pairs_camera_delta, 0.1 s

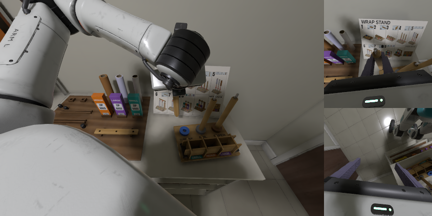R 474 204 98, 0 71 71, -83 -39 40, 128. L 51 -83 419, 8 -5 100, 99 -11 -9, 24. Base. Head 34 45. Camera 525, 0 -71 -71

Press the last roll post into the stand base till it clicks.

R: position x=+0 y=+0 z=+0 rotation rx=+0.1 ry=-0.1 rz=+0.1 | L: position x=+36 y=+22 z=+1 rotation rx=-1.0 ry=-1.1 rz=+4.6 grip=-24 | base forward=+0 left=+0 turn_left=+0.0
